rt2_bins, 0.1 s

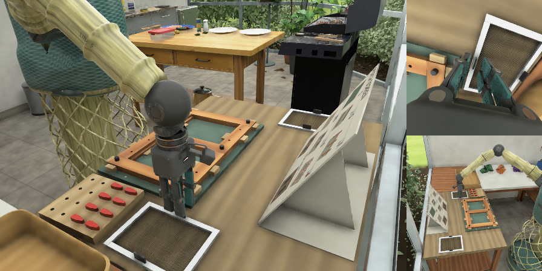R 842 -530 54, 0 0 -100, -3 -100 0, 25. Base. Camera 1162 -937 493, -46 75 -48, 87 49 -5

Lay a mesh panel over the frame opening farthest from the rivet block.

0 128 128 122 128 128 128 198 128 128 128
